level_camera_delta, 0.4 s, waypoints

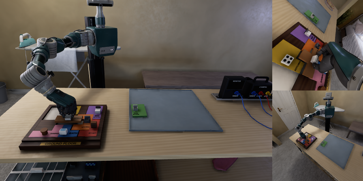R -296 454 612, -1 100 -2, 100 1 4, 11, tips 15 27 124, 16 62 125, 6 45 63, -10 43 56, -22 42 51. Base. Camera 531, 2 45 89, 100 -4 0

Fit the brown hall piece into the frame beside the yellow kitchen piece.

R501501500500500500489t502517495i502483494m500500501r500500500l501500500 B500500500
